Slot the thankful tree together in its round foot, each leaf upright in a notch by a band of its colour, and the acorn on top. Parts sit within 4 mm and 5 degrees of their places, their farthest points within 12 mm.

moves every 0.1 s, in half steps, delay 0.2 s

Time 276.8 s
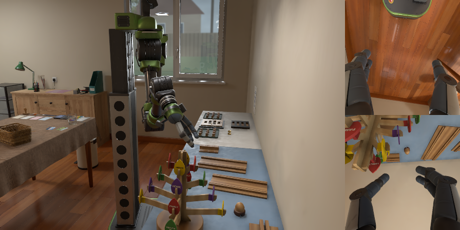C514 R529582480550586493514500599057t500462645i512536647m488537646e482586568 L463630766500600500400500504126t500575645i512426647m488426647e474587680

R610602502503478540500
R601610498503478540500
R597616497503478540500
R595618495503478540500
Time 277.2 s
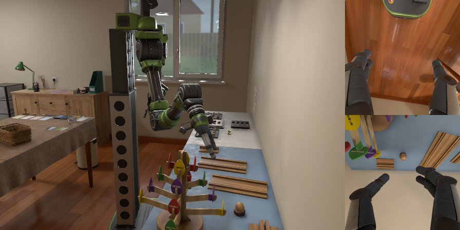C514 R544596481534594499503500600057t500462645i512536647m488537646e491584567 L463630766500600500400500504126t500575645i512426647m488426647e474587680

R595620496503478542500
R593618498502478539500
R588616499502480537500
R576608500500484527500
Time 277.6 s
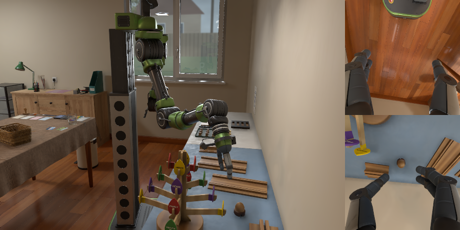C514 R558615480512599504492497600057t500462645i512536647m488537646e501579563 L463630766500600500400500504126t500575645i512426647m488426647e474587680

R559598503500490516500
R536580504
R516562503
R505540503
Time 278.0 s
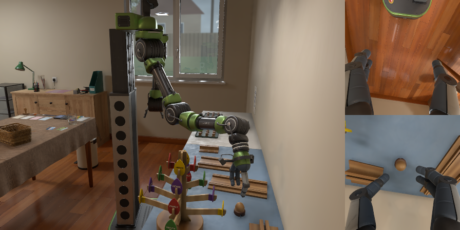C514 R569633480499600505485495599057t500462645i512536647m488537646e510573560 L463630766500600500400500504126t500575645i512426647m488426647e474587680

R500524502
hold
hold
R498500502
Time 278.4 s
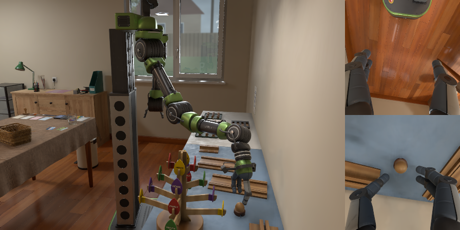C514 R570637480499600505485495599057t500462645i512536647m488537646e511573560 L463630766500600500400500504126t500575645i512426647m488426647e474587681

R498500502
hold
hold
hold
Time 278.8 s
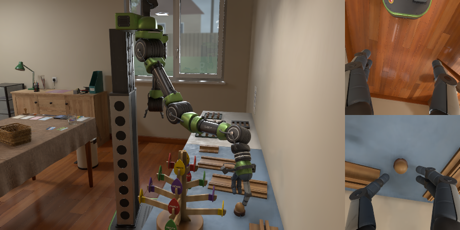C514 R569637480499600505485495599057t500462645i512536647m488537646e511573560 L463630766500600500400500504126t500575645i512426647m488426647e474587681

R498506502
R496516499
R496530499
R496542499
R496554499
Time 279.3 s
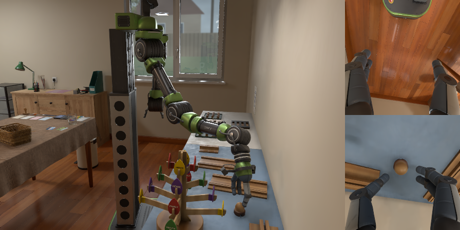C514 R569640479499600505485495599057t500462645i512536647m488537646e511572559 L463630766500600500400500504126t500575645i512426647m488426647e474587680

R496560501t500504500i500496500m500496500
R496552501t500505500i500495500m500495500
R498540502i500495500
R500524502t500505500i500495500m500495500
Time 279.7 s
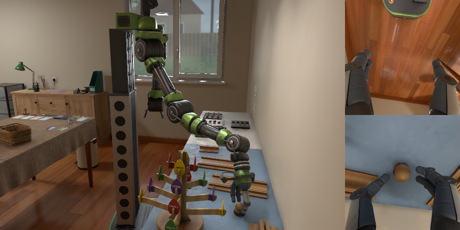C514 R569648479499600505485495599052t500465645i512534647m488534646e512571558 L463630766500600500400500504126t500575645i512426647m488426647e474587680

Rt500505500i500495500m500495500
Rt500505500i500495500
Rt500505500i500495500m500495500
Rt500505500i500495500m500496500
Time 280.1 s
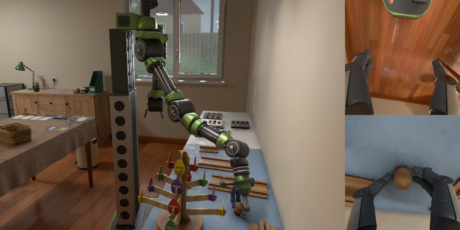C514 R569652479499600505485495599041t500470645i512528647m488529646e513570557 L463630766500600500400500504126t500575645i512426647m488426647e474587680

R498494502t500499500i500499500m500499500
R498486502t500513496i500490497m500491498
R498474502t500526489i500480493m500481494
R496452501t500536483i500472489m500473490
R490428500500502502500t500533484
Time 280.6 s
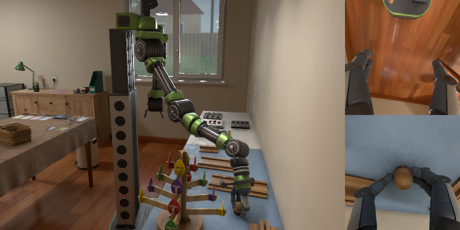C514 R569650479499600505485495599036t500474645i512526646m488527646e512570557 L463630766500600500400500504126t500575645i512426647m488426647e474587681

R480400498500504502500t500532485i500471489m500472489
R467378493500508502500
R451368489500510502500
R438364484500512502500
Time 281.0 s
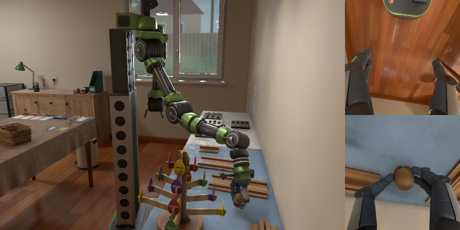C514 R567638479499600505487495599034t500475644i512526646m488527646e510573559 L463630766500600500400500504126t500575645i512426647m488426647e474587680

R428366484500512500500
R420368482500514500500
R414370481500514502500
R412372482500514502500
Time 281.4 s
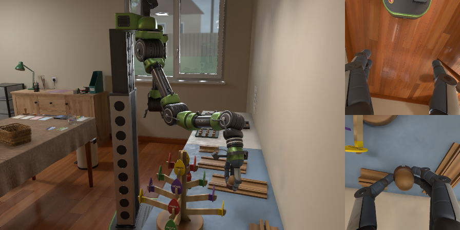C514 R555615475499600504494496600034t500475644i512526646m488527646e506575559 L463630766500600500400500504126t500575645i512426647m488426647e474587680

R412372482502514502500
R411372484502512502500
R412372482502512502500
R408376482500512502500
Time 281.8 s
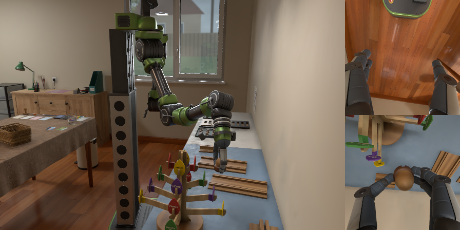C514 R544598472499600504501496600034t500475644i512526646m488527646e502574555 L463630766500600500400500504126t500575645i512426647m488426647e474587680

R401388474500514502500
R393402466500514502500
R392422462500512502500
R396440461500508502500
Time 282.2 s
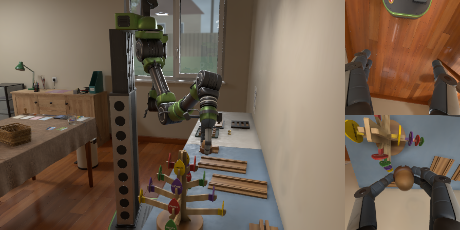C514 R529580468498600504508496600034t500475644i512526646m488527646e499570549 L463630766500600500400500504126t500575645i512426647m488426647e474587681

R413462466
R432478475
R456498486
R477512493
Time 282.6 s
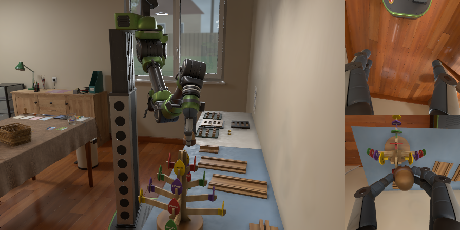C514 R514573462498600504511496599034t500475644i512526646m488527646e495567543 L463630766500600500400500504126t500575645i512426647m488426647e474587681

R490516498
R496514501
R498508502t500531487
R497504503500502500500
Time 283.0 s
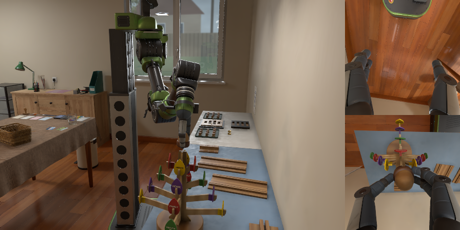C514 R513575461497600504511496599034t500475644i512526646m488527646e493568543 L463630766500600500400500504126t500575645i512426647m488426647e474588681

hold
R499500504
hold
hold
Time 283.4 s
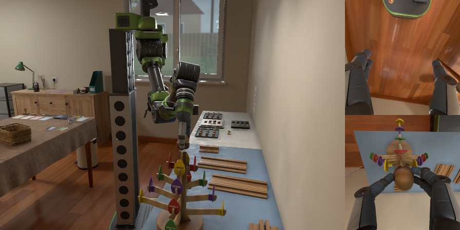C514 R513576461497600504512496599034t500475644i512526646m488527646e493568543 L463630766500600500400500504126t500575645i512426647m488426647e474588681

R498504500
R497508497502502498500
R497514497
R497516497502504498500
R496516499
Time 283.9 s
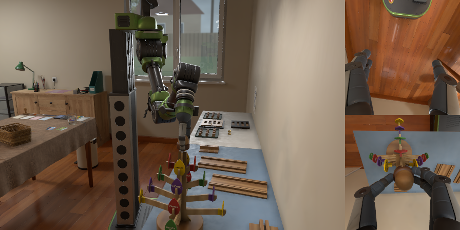C514 R512577461498600505513495599034t500475644i512526646m488527646e493568543 L463630766500600500400500504126t500575645i512426647m488426647e474588681

R496514499
R498510502
R498508502
hold
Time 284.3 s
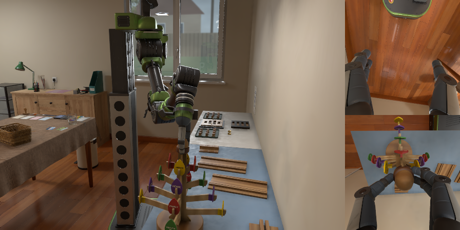C514 R512580460498600506514495599034t500475644i512526646m488527646e492569544 L463630766500600500400500504126t500575645i512426647m488426647e474587681

hold
hold
hold
hold
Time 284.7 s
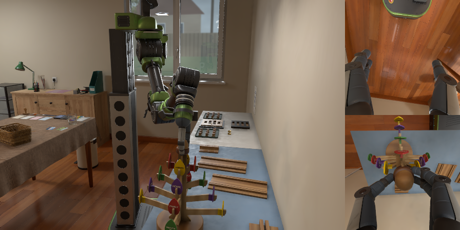C514 R512581460498600506514495599034t500475644i512526646m488526646e492569544 L463630766500600500400500504126t500575645i512426647m488426647e474587681

R498506502
R498512502
R496514499500500498500
R492512498503500497500
R487508495503500495500
R485508493504500493500
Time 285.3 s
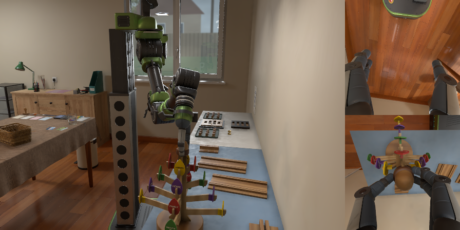C514 R512582460499600506514494599034t500475644i512526646m488526646e492569544 L463630766500600500400500504126t500575645i512426647m488426647e474587681

R485508493
R489508493503500495500
hold
hold
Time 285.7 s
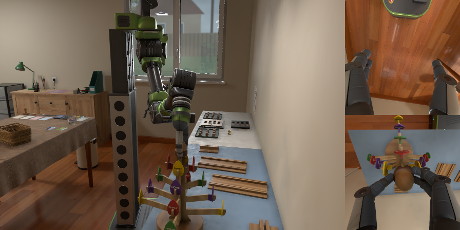C514 R510582459502600508514492599034t500475644i512526646m488526646e490569543 L463630766500600500400500504126t500575645i512426647m488426647e474587680

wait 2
R498504502t500516495i500485496m500485496
R500500502t500501500i500499500m500499500
Rt500499500i500501500m500501500
R500500502t500498500i500502500m500502500
Rt500497500i500503500m500503500
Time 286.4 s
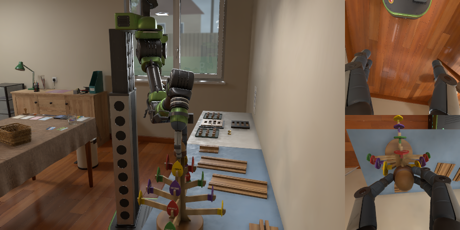C514 R510582459503600509514491599038t500473644i512528646m488528646e490568543 L463630766500600500400500504126t500575645i512426647m488426647e474587680

R500496502t500493500i500507500m500506500
R499486504t500492501i500507500m500506500
R497476503t500494501i500505500
R498456502i500502500
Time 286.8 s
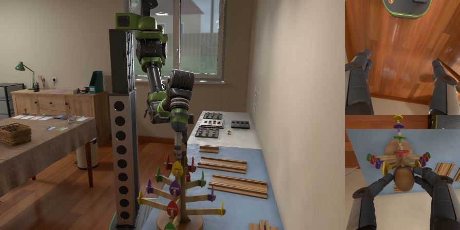C514 R510582459503600509514491599049t500467644i512533646m488533646e490569543 L463630766500600500400500504126t500575645i512426647m488426647e474588681

R498440502t500495500i500504500m500504500
R498428502t500491500i500508500m500508500
R497426505
R495432515
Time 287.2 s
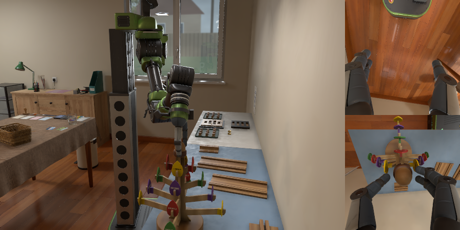C514 R510575458503600508514491599060t500461645i512538646m488538646e491566540 L463630766500600500400500504126t500575645i512426647m488426647e474588681

R490438528
R486444544
R486448552
R487456548
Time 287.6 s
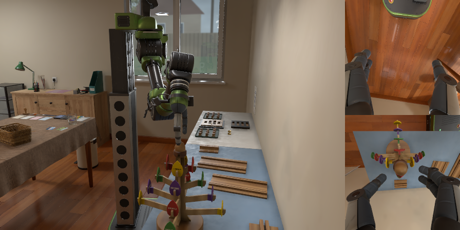C514 R509566461503600508514491599069t500456645i512543646m488542646e491563538 L463630766500600500400500504126t500575645i512426647m488426647e474588681

R489466539
R492478525
hold
hold
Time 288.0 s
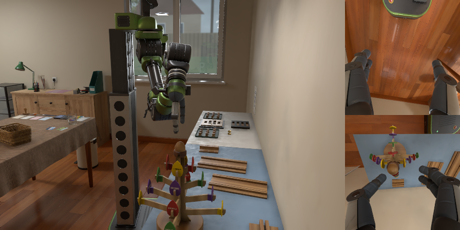C514 R508559468503600508514492599070t500456645i512543646m488543646e491564538 L463630766500600500400500504126t500575645i512426647m488426647e474588681

hold
hold
hold
hold
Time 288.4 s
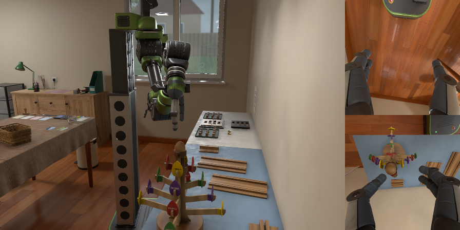C514 R507559468503600509514491599070t500456645i512543646m488543646e491564538 L463630766500600500400500504126t500575645i512426647m488426647e474587681

hold
hold
hold
hold
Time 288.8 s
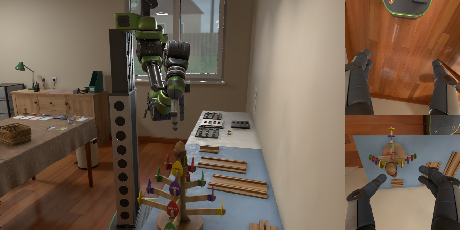C514 R507559468503600509514491599070t500456645i512543646m488543646e491564538 L463630766500600500400500504126t500575645i512426647m488426647e474588681

hold
hold
hold
hold
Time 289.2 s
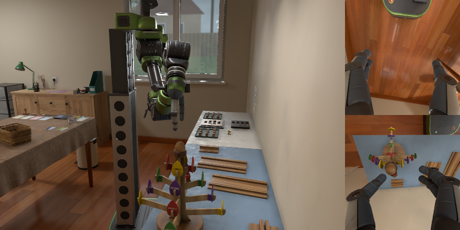C514 R507559468503600509514491599070t500456645i512543646m488543646e491564538 L463630766500600500400500504126t500575645i512426647m488426647e474588681

done
